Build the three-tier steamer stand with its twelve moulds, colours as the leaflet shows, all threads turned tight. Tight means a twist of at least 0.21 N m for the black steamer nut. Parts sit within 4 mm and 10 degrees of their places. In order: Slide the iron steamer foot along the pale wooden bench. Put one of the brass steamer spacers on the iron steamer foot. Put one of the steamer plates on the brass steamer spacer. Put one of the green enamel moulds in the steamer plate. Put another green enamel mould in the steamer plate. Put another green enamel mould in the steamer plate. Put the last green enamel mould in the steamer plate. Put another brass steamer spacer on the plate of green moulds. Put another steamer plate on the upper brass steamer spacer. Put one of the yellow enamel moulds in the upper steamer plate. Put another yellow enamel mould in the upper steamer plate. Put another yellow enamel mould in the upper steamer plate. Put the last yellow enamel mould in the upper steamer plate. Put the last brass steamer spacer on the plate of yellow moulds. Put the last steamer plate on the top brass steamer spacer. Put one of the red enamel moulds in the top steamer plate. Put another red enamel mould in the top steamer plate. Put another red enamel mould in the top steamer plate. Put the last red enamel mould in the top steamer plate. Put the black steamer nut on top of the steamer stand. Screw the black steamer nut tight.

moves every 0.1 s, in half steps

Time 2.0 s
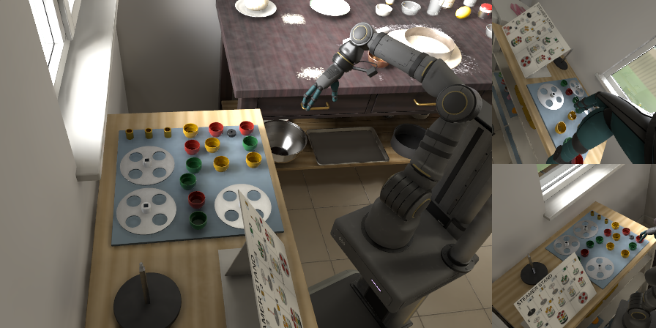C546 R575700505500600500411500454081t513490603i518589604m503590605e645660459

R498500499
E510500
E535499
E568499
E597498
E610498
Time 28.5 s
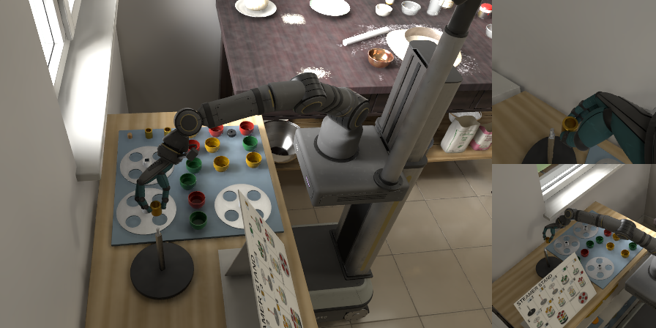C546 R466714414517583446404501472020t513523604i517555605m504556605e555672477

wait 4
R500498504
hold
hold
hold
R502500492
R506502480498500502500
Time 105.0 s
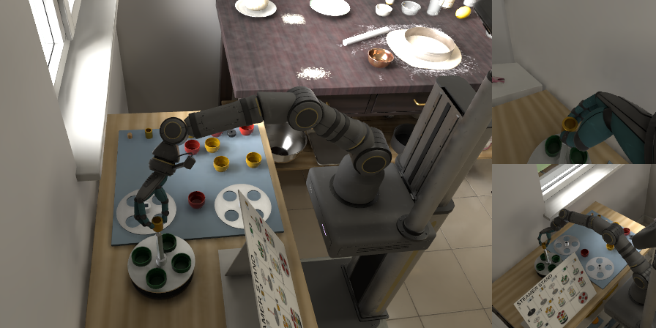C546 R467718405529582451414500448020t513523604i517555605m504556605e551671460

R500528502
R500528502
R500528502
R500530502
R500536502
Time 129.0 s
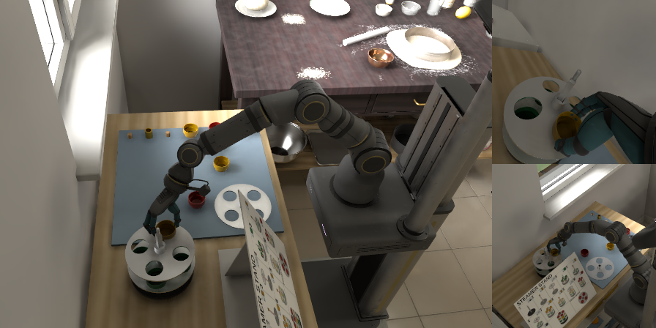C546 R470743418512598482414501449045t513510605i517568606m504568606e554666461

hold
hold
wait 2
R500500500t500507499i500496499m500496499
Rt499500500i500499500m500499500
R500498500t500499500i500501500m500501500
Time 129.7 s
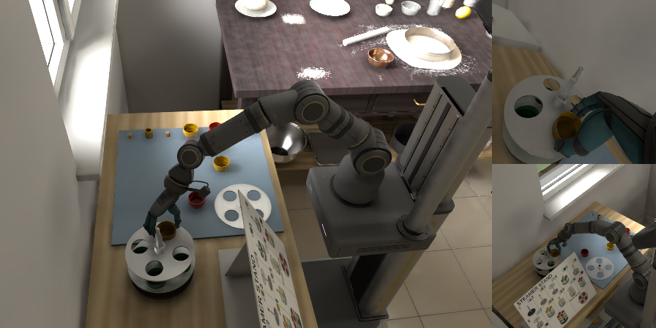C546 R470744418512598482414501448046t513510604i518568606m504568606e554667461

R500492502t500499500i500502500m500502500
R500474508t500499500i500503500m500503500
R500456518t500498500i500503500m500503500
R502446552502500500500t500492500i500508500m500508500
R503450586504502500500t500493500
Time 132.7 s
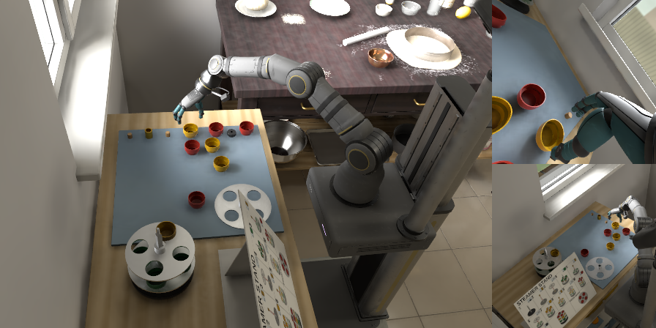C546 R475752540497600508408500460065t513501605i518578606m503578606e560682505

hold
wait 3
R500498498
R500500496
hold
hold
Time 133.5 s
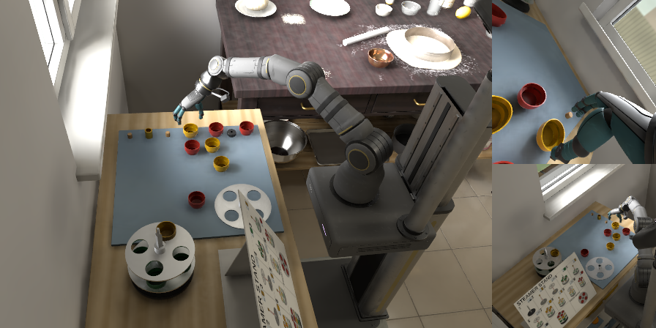C546 R475752540497600508408500460065t513501605i518578606m503578606e560681505

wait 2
R500514500
R500528502
R502544504
R502548504
R502548504
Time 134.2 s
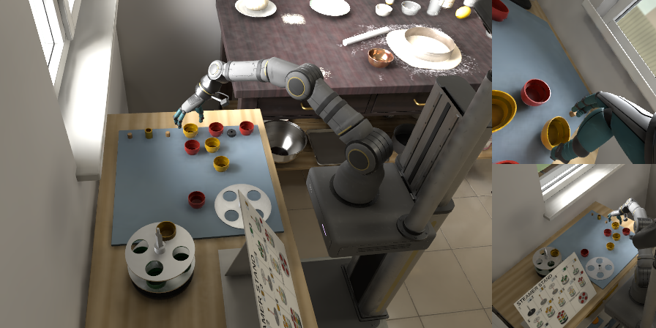C546 R475757540497600508408500460065t513501605i518578606m503578606e559684506

R502542504
R502528502
hold
hold
hold
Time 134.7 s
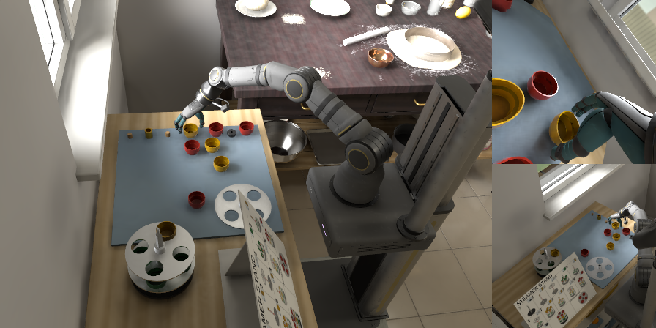C546 R476763540497600508408500460065t513501605i518578606m503578606e559687507

hold
Rt500506500i500496500m500495500
R498502500t500511500i500490500m500489500
Rt500512500i500489500m500488500
R500504500t499510500i500490500m500495500
R500504500t499498500i500500499
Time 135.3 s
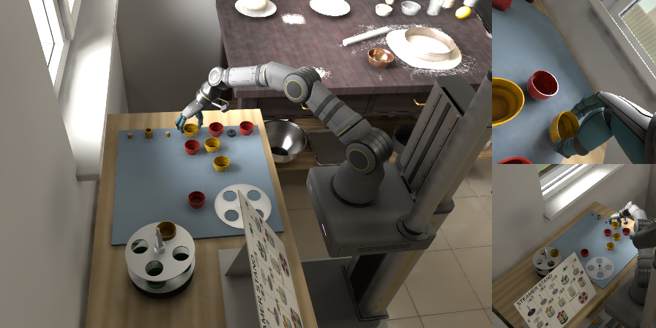C546 R476763540497600508408500460047t513509605i518569606m503568606e558687507

Rt500504500i500499500m500498499
Rt501510499i500495499m500496498
R500496498t501515498i500492499m500495498
R500472496m500495499
R498444490t501515498i499491499m500494499e504464480
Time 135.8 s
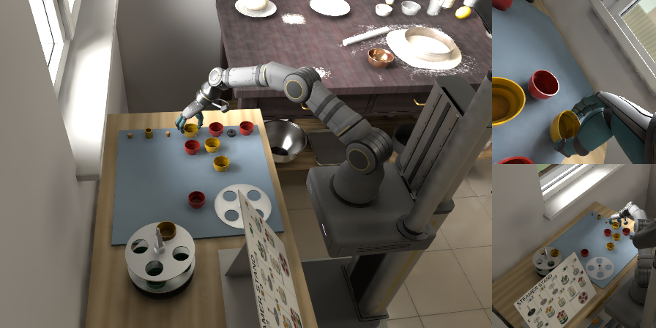C546 R476763540497600508408500460045t513510604i518568605m503568605e559687507

R498418466t501514498
R496406436
R493412400
R491426374
R491440358
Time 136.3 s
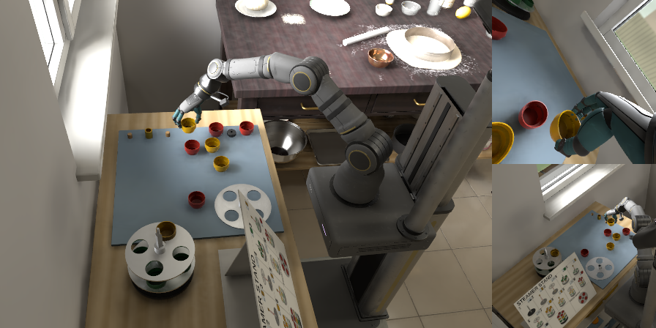C546 R475748528497600508408500460045t513510604i517568605m503568605e561673499

R491448350
R491452348
R491454346
R491456346
R491456348
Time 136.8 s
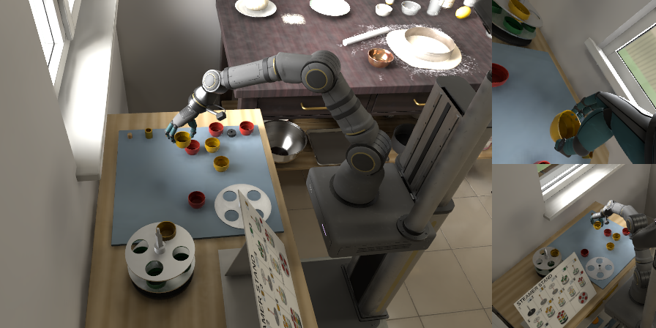C546 R473739500497600508408500460045t513511604i517568605m503568605e564660485

R491454348
R491454348
R489454348
R489454348
R489454348
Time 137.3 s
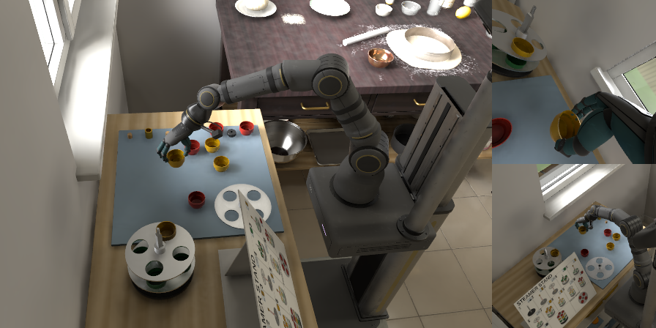C546 R471730471497600508408500460045t513511604i517568605m503568605e567655472

R491456348
R491454348
R491454348
R491454348
R491456348
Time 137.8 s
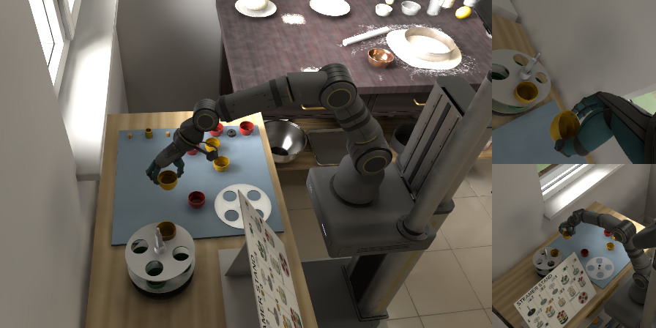C546 R469722442497600508408501460045t513511604i517568605m503568605e568654460

R489456348
R491456348
R489454348
R491458348500500500500
R491470348
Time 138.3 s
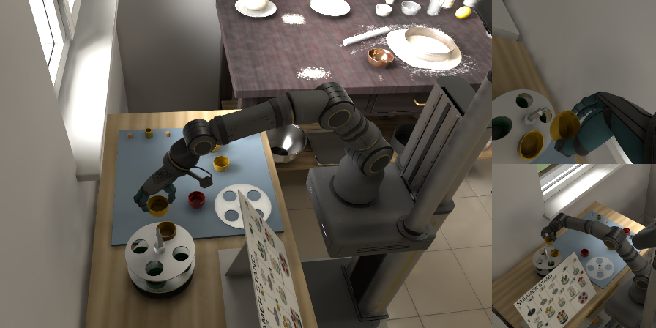C546 R466714413497600508408501460045t513511604i517568605m503568605e564660448

R491492354
R493534382
R495574418
R498598456t499514499m501494500
R500602482
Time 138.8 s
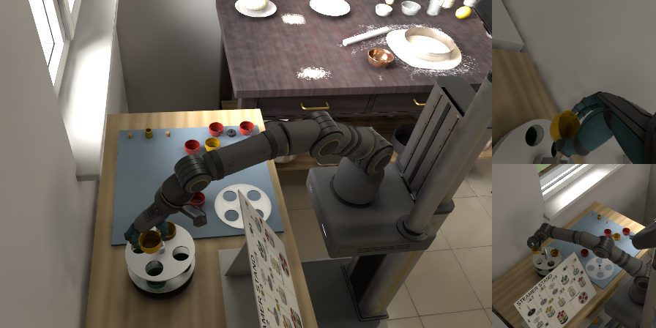C546 R465718392498600509408501460045t513511604i517568605m503568605e559671437

R500592494
R500576502
R500550502
Rt502515498
hold
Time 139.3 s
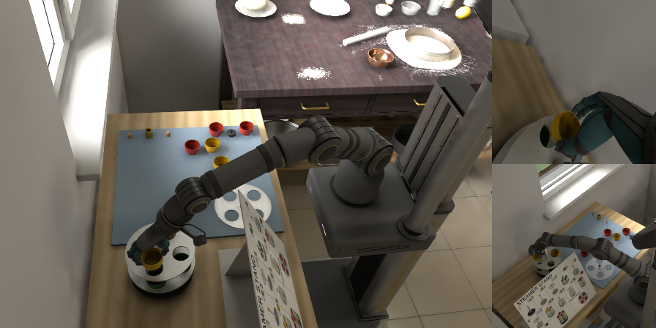C546 R465734391497600508408501460045t512510605i517568605m503568606e558673435

hold
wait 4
R500498504
hold
hold
hold
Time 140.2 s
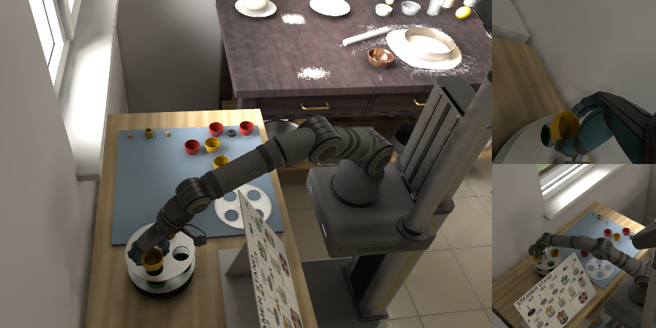C546 R465734391497600508408501460045t513510605i517568605m503568606e558673435

R502510504502500502500
R504522506504500504500
R504532506
R502534504
R500532504
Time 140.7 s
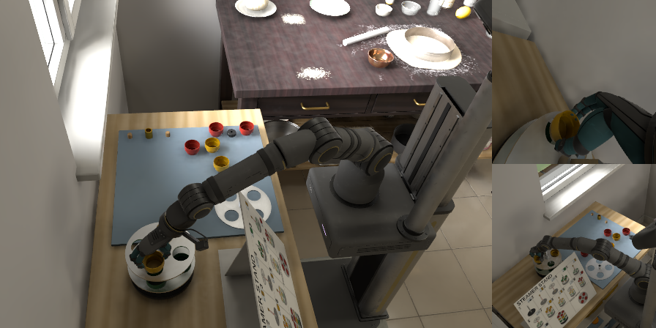C546 R465739392496599510408500460045t513510605i517568605m503568606e559673434

R500532504
R500528502
R500524502
hold
hold
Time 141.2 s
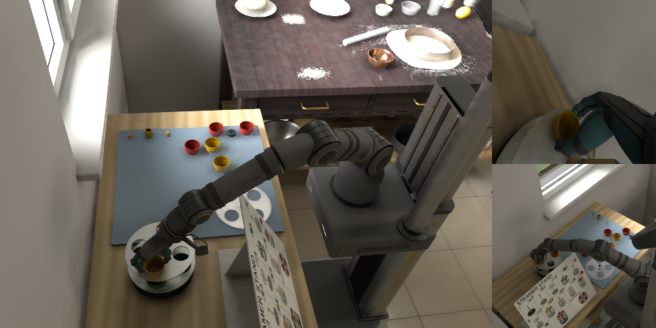C546 R465743392496599510408500460045t513510605i517568605m503568606e558675434

hold
hold
R500500502t501511499i500494500m500496499
Rt500504500i500498500m500498500
R500498502t500499500i500501500m500501500
R500492502t500499500i500501500m500501500
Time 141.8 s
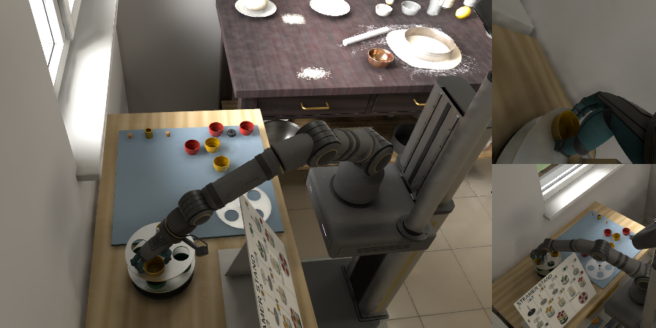C546 R465744392496599510408500460047t513509605i518569605m503568606e558675434

R500470502t500498500i500502500m500502500
R500444500t500498500i500502500m500503500
R500408500t500495500i500505500m500506500
R502382506t500493500i500507500m500508500
R508368526
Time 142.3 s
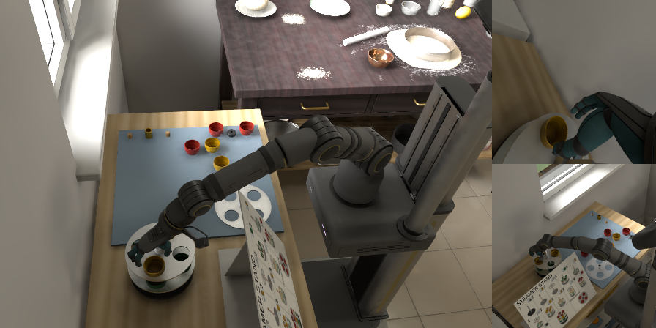C546 R465733392495599510408500460058t513504605i518574605m503575606e559672435

R516374554
R531402590m500501499
R541436620
R549466640
R553486650
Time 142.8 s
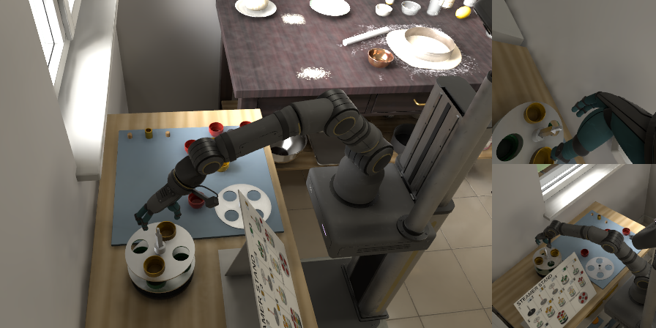C546 R471716407495599510408499460064t513501605i518577605m503578605e568658445

R553494654502498498500
R553500654500494498500
R553506654500492498500
R553512654500490498500
R553524652500488498500
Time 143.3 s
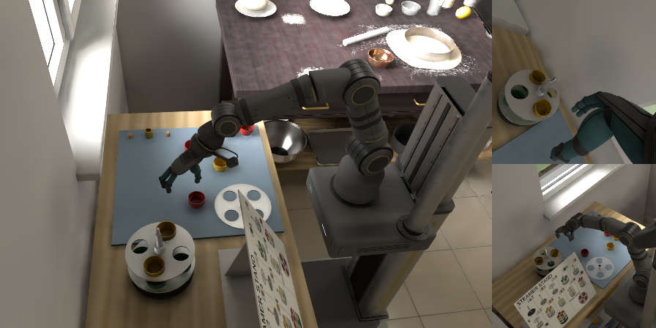C546 R481716436495599509410500457064t513501605i518577605m503578605e580648459

R551536648500486498500
R551550646500484498500
R549560642500484498500
R547568640500484498500
R547572636500484498500
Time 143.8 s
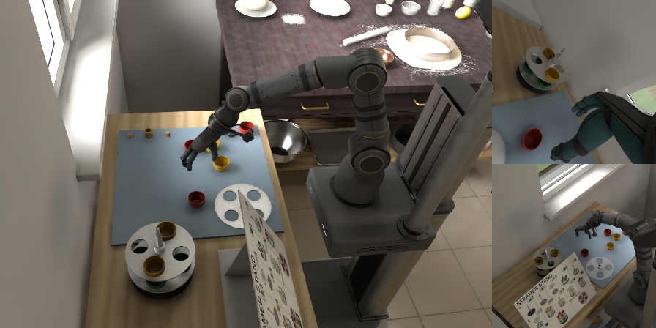C546 R490723461495600509414500449064t513501605i518577605m503578605e585646467

R547576636500484498500
R547576634500484500500e468514536
R545574630500486500500
R541574622500488500500
R537572608500490500500
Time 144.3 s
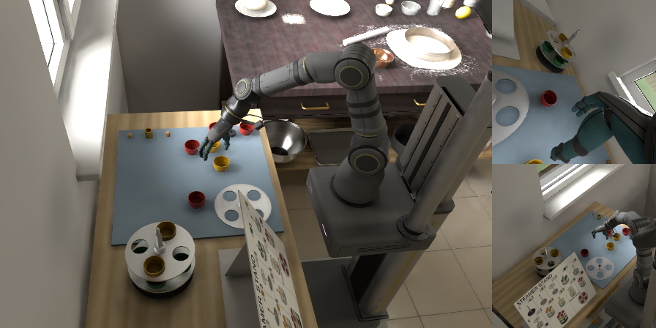C546 R500739488495600508420500440064t513501605i518577605m503578605e580648475

R531570592500492500500
R522566566
R512560542
R506542522
hold
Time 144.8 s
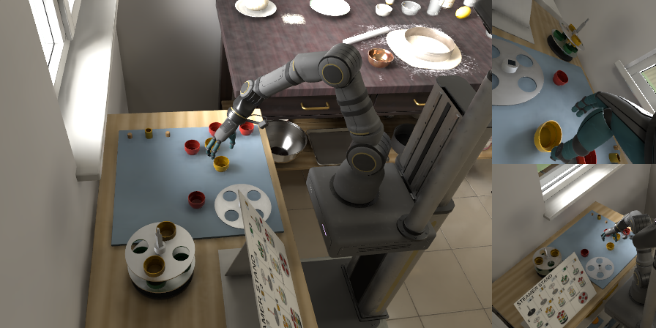C546 R504751501495600507422500438064t513501605i518577605m503578605e573653482

hold
R500502500
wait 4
R498502498
hold
hold
